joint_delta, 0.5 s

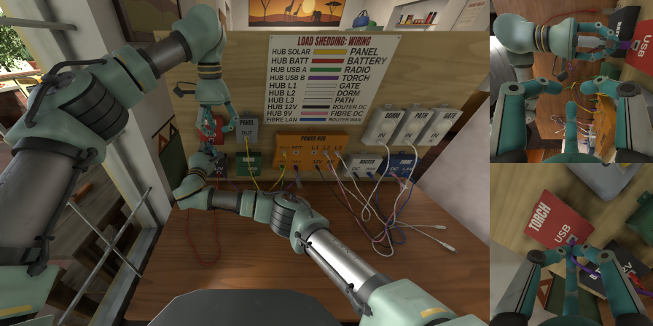R joints 69 -12 -84 72 5 -103 -67, 676 146 274, 100 -6 7, 6 -11 -99, 1, tips 0 -9 146, 8 5 145, -6 4 145. L joints 112 12 -84 56 159 -143 -46, 576 89 388, 0 0 -100, 87 50 0, 32, tips 0 24 133, 21 -12 132, -21 -12 133. Torso joints 358. Base. Head 0 36. Camera 115 2 608, 81 0 -59, 0 -100 0

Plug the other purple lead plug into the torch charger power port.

R508497496477498522502503t500515491i482489487m517490488 L500499500498500500499499t500500500i500500500m500500500 B500500500
